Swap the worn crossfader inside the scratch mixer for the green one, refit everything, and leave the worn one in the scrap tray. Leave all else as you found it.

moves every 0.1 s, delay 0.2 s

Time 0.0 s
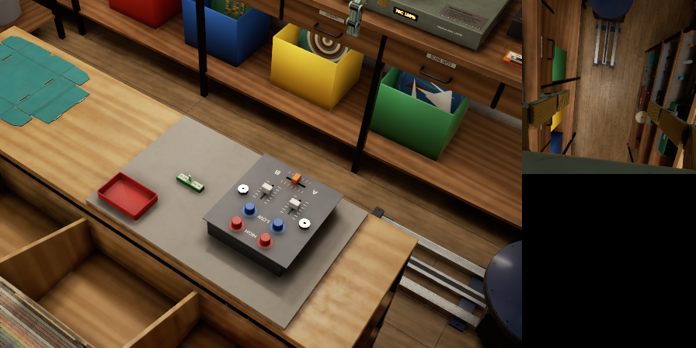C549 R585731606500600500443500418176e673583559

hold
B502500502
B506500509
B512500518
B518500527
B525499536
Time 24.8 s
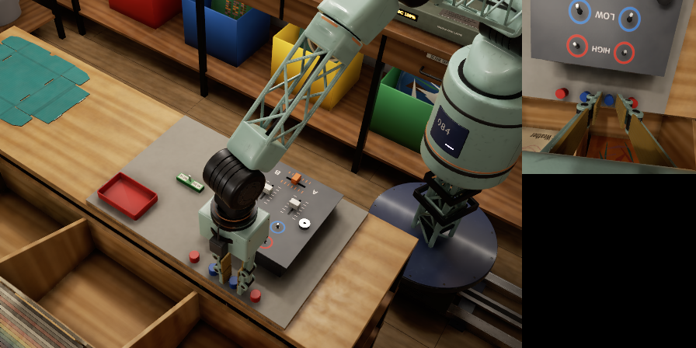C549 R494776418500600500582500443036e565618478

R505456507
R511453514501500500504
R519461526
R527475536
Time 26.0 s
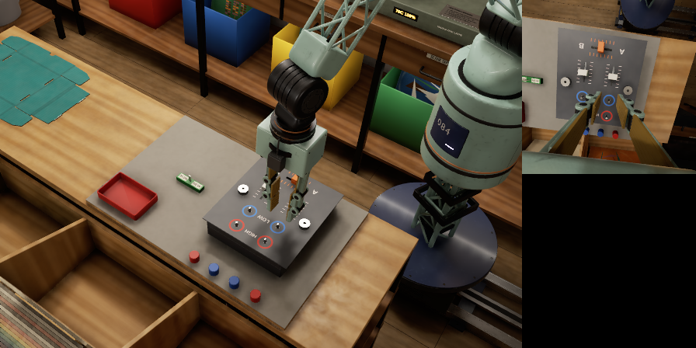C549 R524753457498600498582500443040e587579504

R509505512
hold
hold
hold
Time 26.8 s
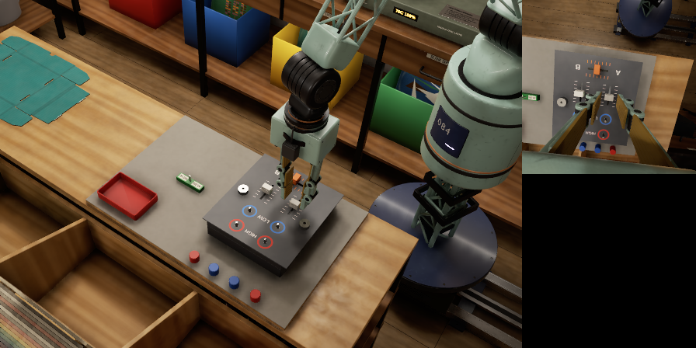C549 R529759463500600500582500443040e586579505

R500506500
hold
R500500500
R500500500500500500460
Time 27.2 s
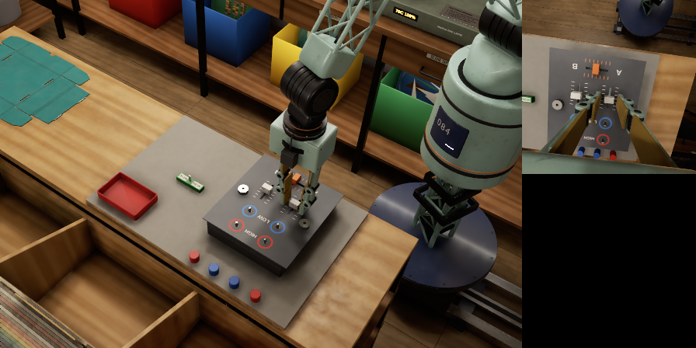C549 R529761463500600500582500443040e585580504

hold
R500500500
hold
hold
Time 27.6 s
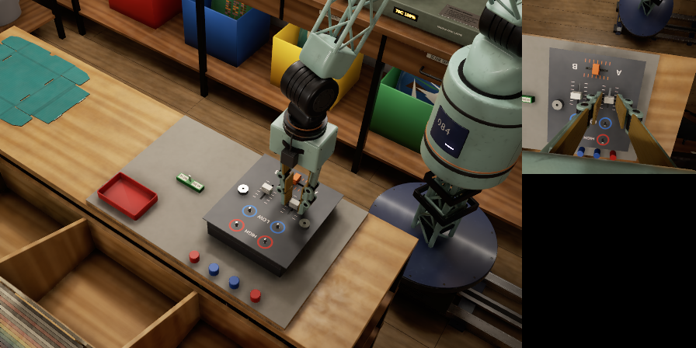C549 R529761463500600500582500443024e585580504

hold
R500494500
R499483499
R494476490
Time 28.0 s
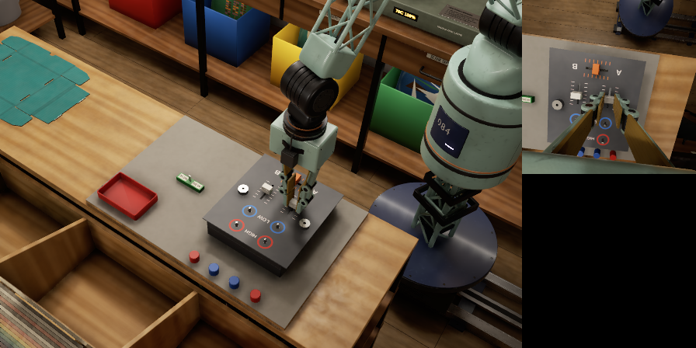C549 R529760463500600500582500443023e585580504

R486481474
R479494461
R477498456
R475500454
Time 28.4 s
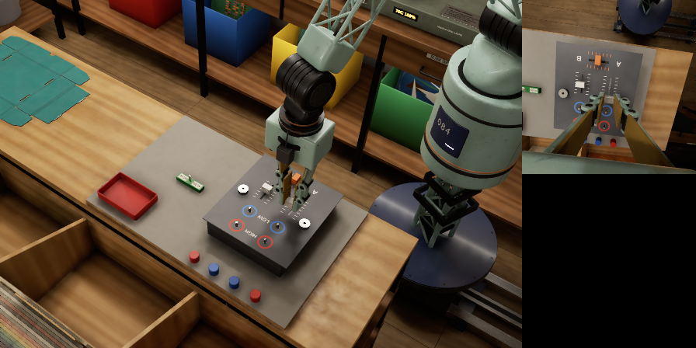C549 R522753452501600501582500443023e586581501

R475501454
R476506454
R476513456
R479524462
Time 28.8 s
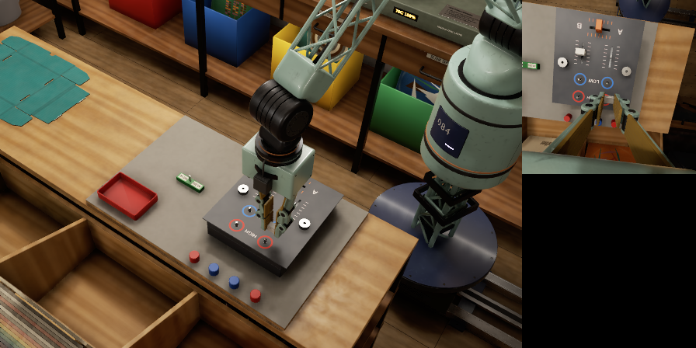C549 R513753435502600502582500443023e580592491

R485536472
R491543483
R496541492
R499531498
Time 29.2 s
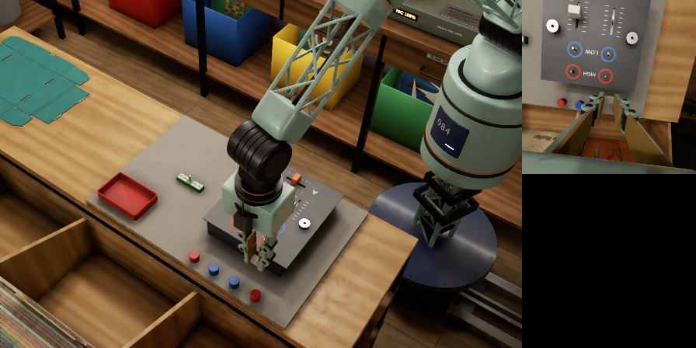C549 R506767422502600502582500443023e573607480

R500520500
R500510501
R500504501
R500501500
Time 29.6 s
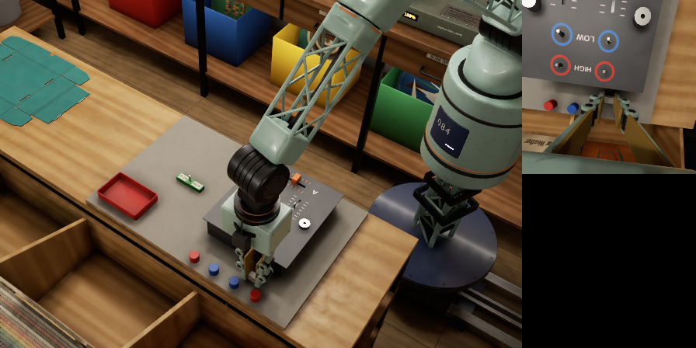C549 R505777422500600500582500443023e570611478

hold
hold
R500501500500500500513
hold
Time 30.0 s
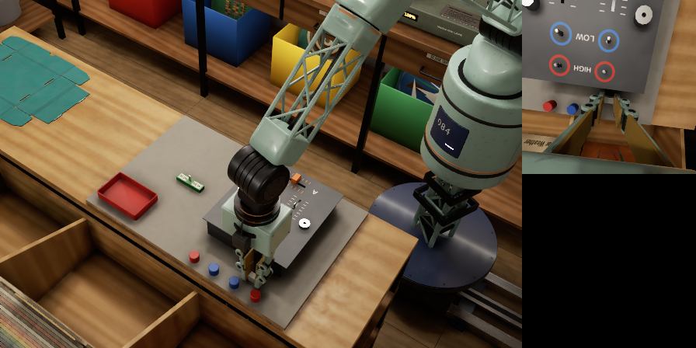C549 R505777422500600500582500443023e570611478

hold
hold
R500492500
R500478500
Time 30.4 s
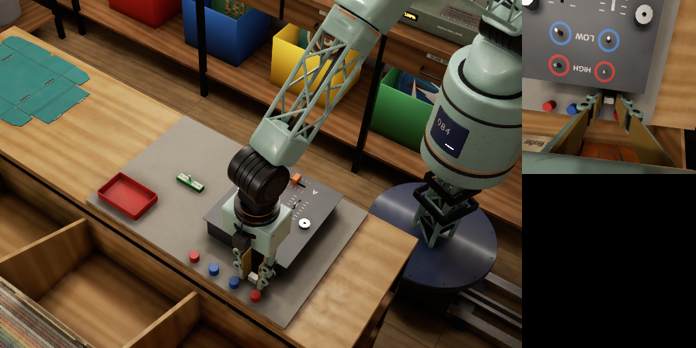C549 R506777422500600500582500443036e570611478

R501464504
R501455510
R502457522500500500504
R504466536
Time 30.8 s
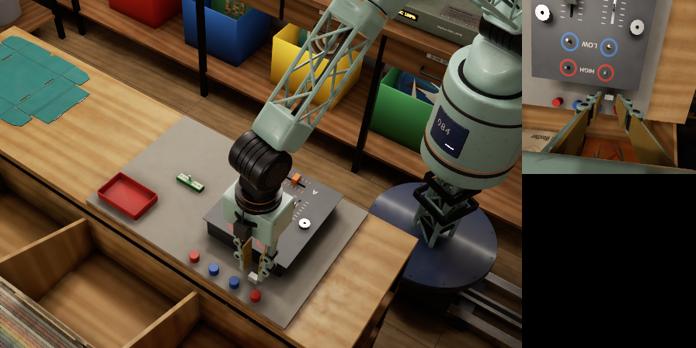C549 R506764424500600500582500443036e574603483

R506481547
R506492551
R506498553
R506500554
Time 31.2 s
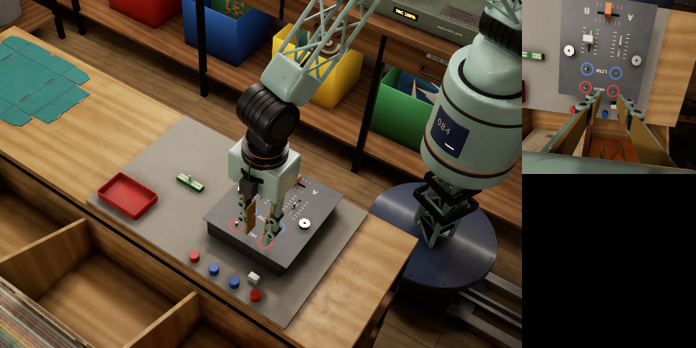C549 R508754442499600499582500443040e579590496

R506500554
R506500553
R506502546
R504505534
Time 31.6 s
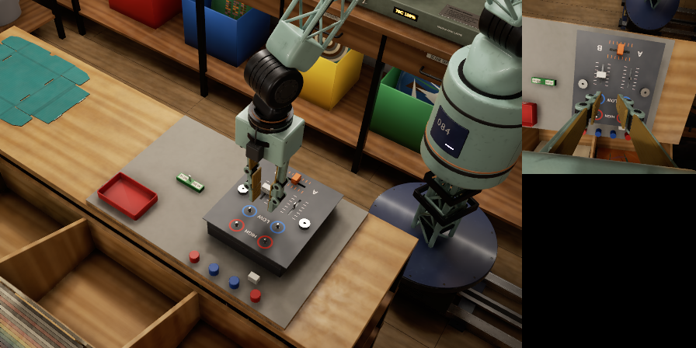C549 R512753467499600498582500443040e579582509

R502506520
R501504508
hold
hold
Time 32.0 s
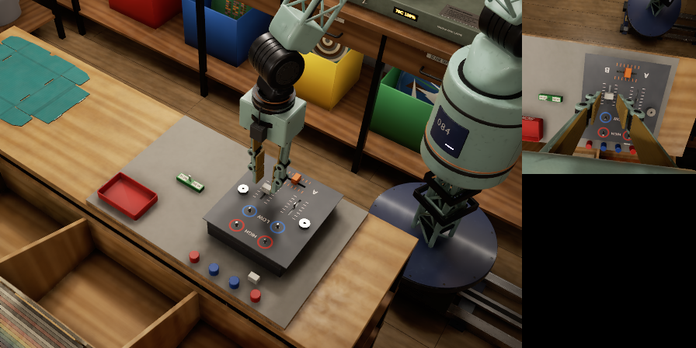C549 R513755475500600499582500443040e579580514

hold
R500506500
R500512500
R500515500
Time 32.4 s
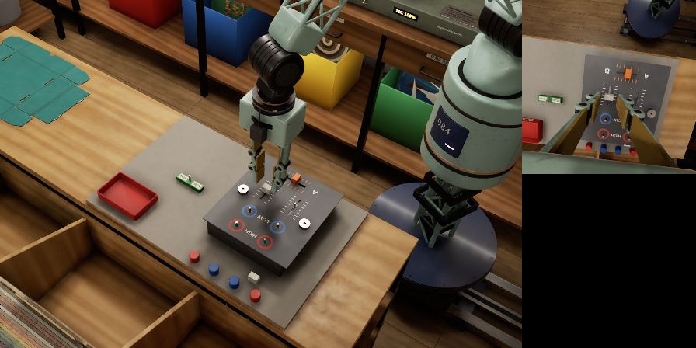C549 R513757475500600500582500443040e578581513

R500511500
R500506500
hold
hold
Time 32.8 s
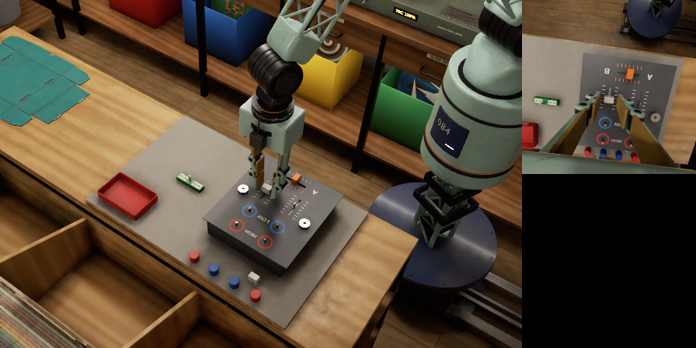C549 R513761475500600500582500443040e576583511

R500500500500500500460
hold
hold
hold
hold
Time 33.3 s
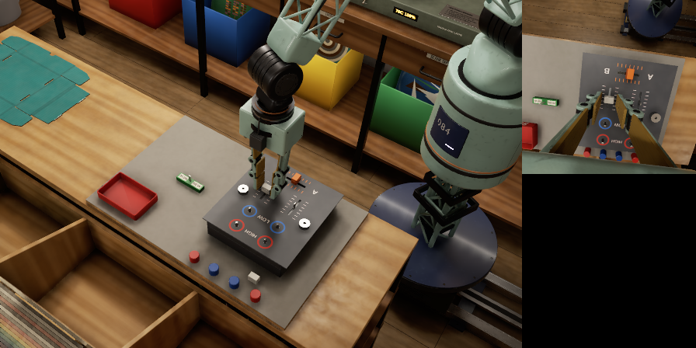C549 R513761475500600500582500443024e576584511

hold
R500498500
R499488500
R497478497
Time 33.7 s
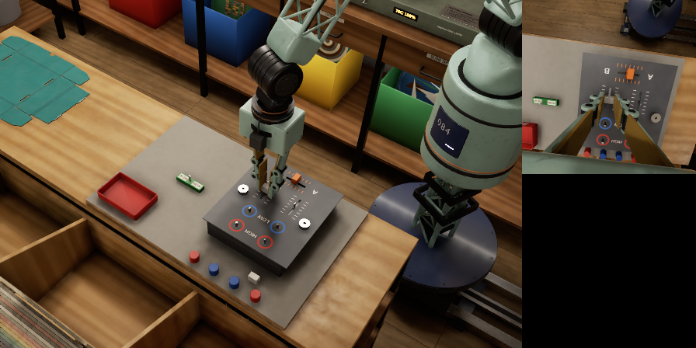C549 R513761475500600500582500443023e576583511

R488478485
R477488471
R469496462
R467499460
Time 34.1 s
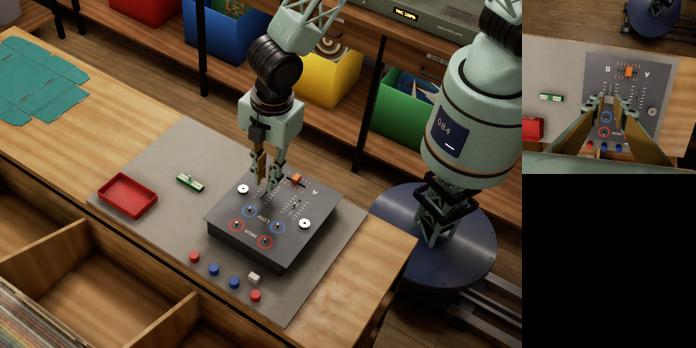C549 R507754469500600500582500443023e577583510

R467501459
R467503459
R468508460
R470517463
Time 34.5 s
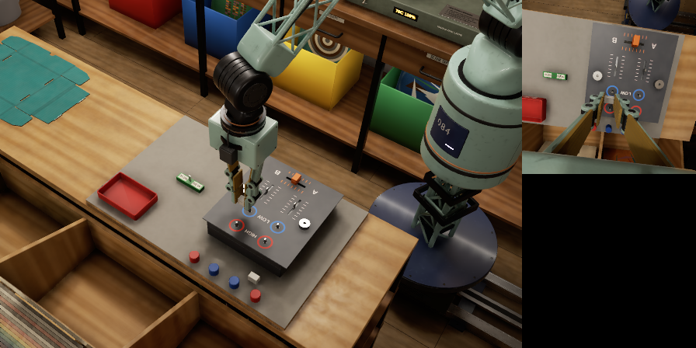C549 R493753452502600502582499443023e569595501

R476531471
R483541479
R491543489
R497536496
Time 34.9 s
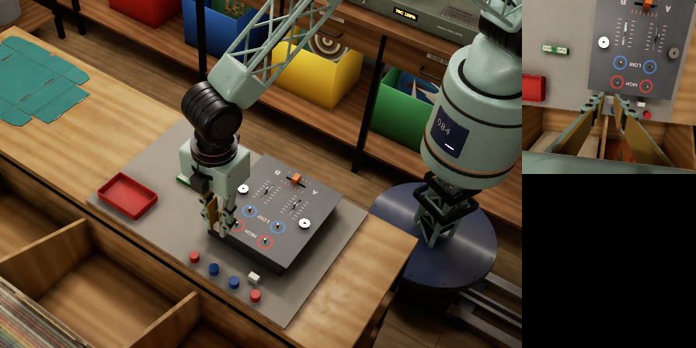C549 R483765439502600502582499443023e560611492

R500525499
R500515500
R500506500
hold
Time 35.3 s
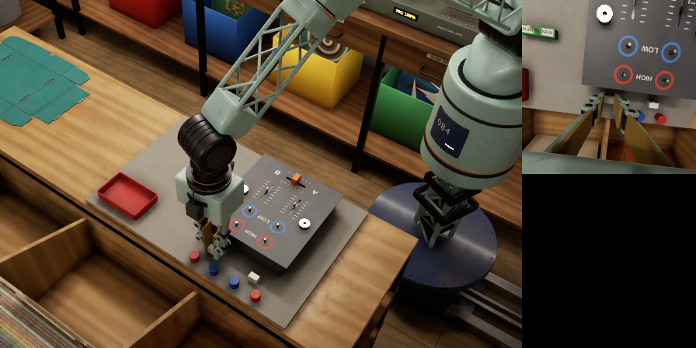C549 R482777438500600500582500443023e557617489

hold
hold
R500500500500500500513
hold
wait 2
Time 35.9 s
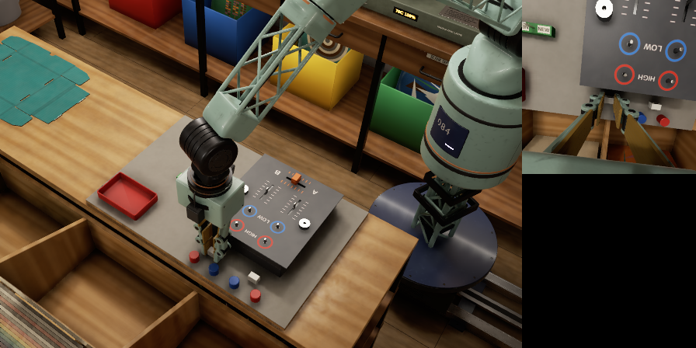C549 R482777438500600500582500443024e557617489

hold
hold
R500492500
R500479501
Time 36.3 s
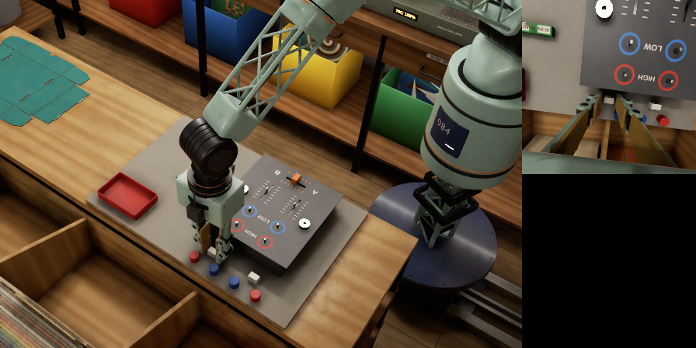C549 R482777438500600500582500443036e557617489

R504464503
R509455508
R517457516500500500496
R526467526
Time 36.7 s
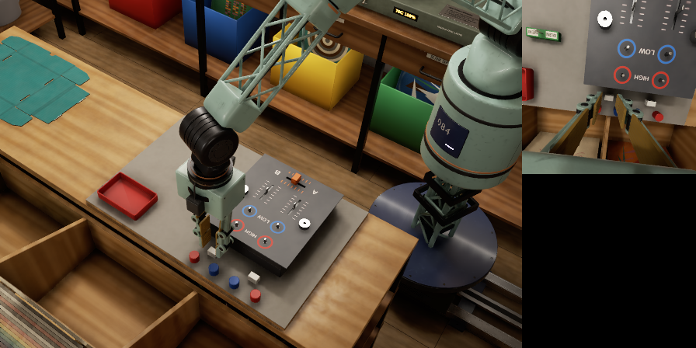C549 R483766439500600500582500443036e562607493

R534482533
R538492536
R539498537
R540500537
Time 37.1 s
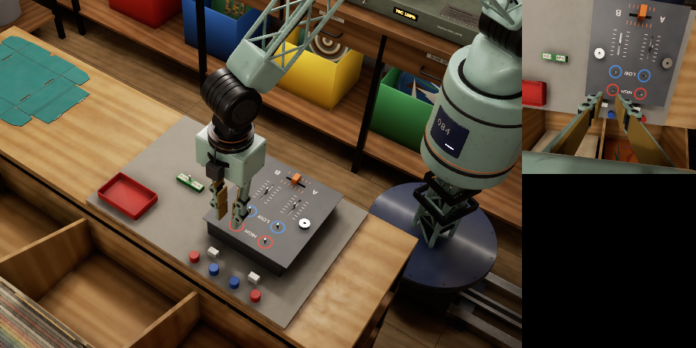C549 R497754452498600499582501443032e573591502

R540500538
R540500538
R540500538
R539500537
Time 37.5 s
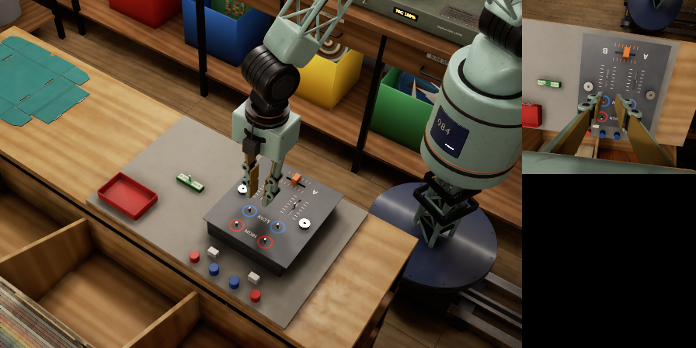C549 R512754466498600499582501443032e582579511

R534502532
R525506524
R515507514
hold
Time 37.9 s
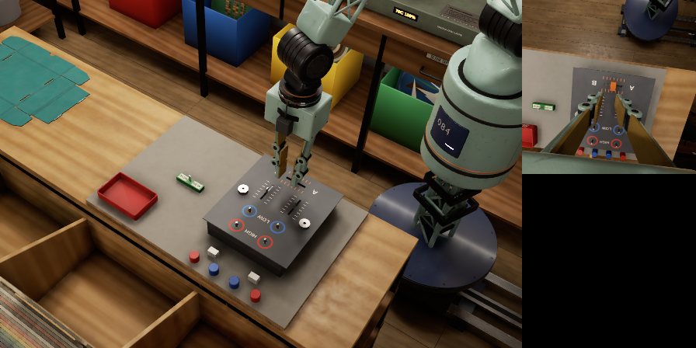C549 R528754481498600498582501443032e588572517

R501501501502500498500
hold
hold
hold
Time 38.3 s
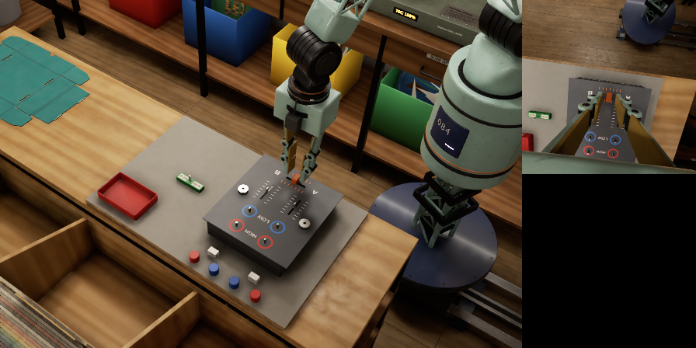C549 R531755483500600500582500443032e588573517

R500506500
R500512500
R500515500
R500512500
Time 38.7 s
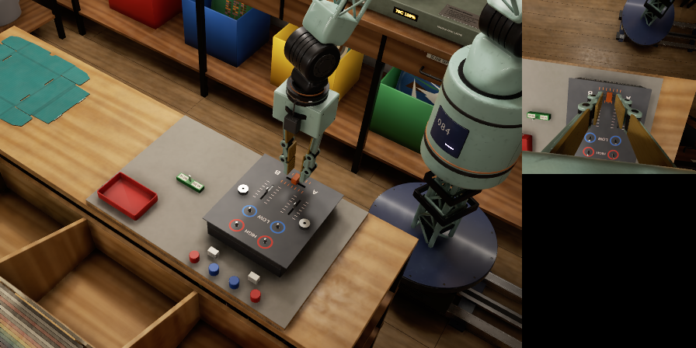C549 R531758483500600500582500443032e586574516

R500506500
hold
hold
R500500500500500500468
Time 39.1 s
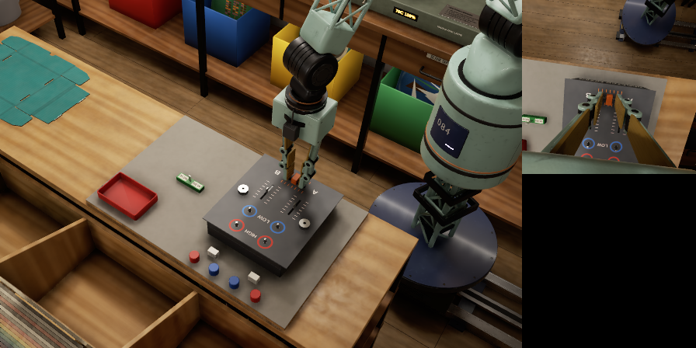C549 R531761483500600500582500443032e584576515

hold
hold
hold
hold
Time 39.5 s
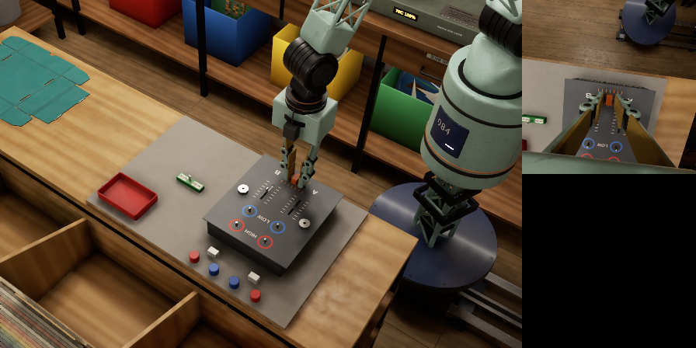C549 R531761483500600500582500443015e584576515

hold
R500493499
R500482499
R493478490
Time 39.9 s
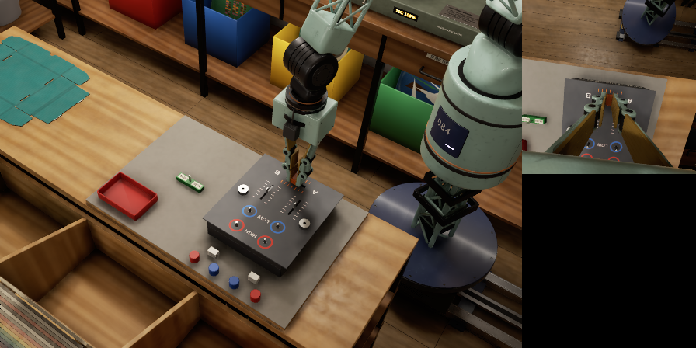C549 R531759483500600500582500443014e585575515

R482485473
R473495459
R469499454
R468500454
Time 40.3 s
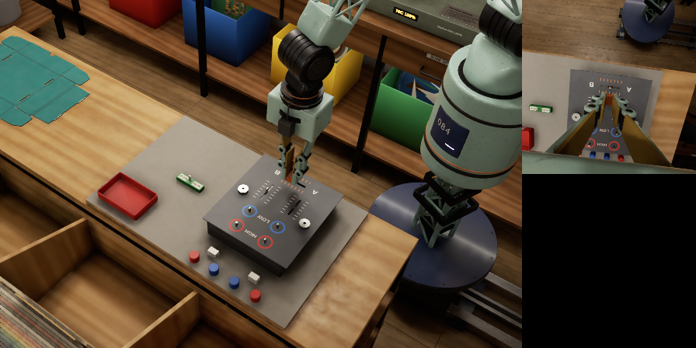C549 R522753471501600502582500443014e585576512

R469501454
R469502454
R468501453
R469504454
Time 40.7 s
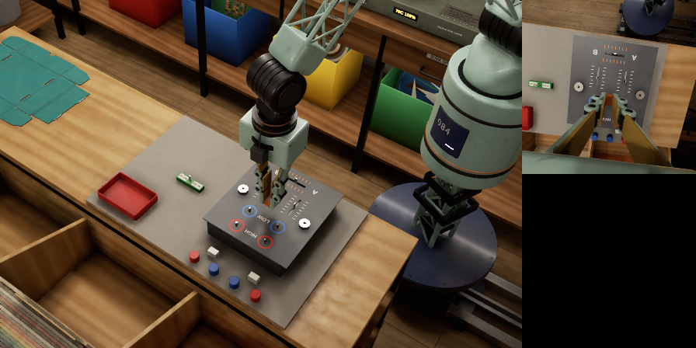C549 R509753452502600502582500443014e578586501

R470509455
R473520460
R478535468
R485543479
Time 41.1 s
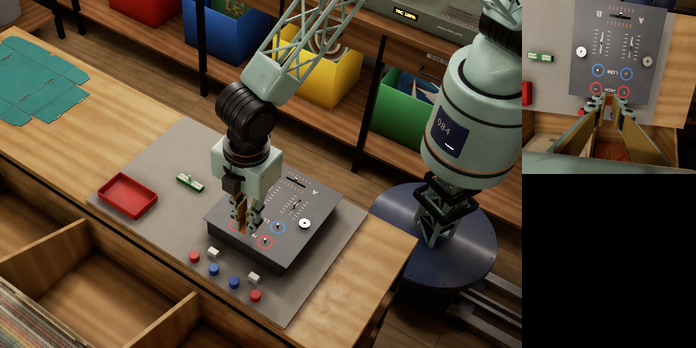C549 R498757436502600502582500443014e571600490

R493544490
R498535498
R500523500
R500512500
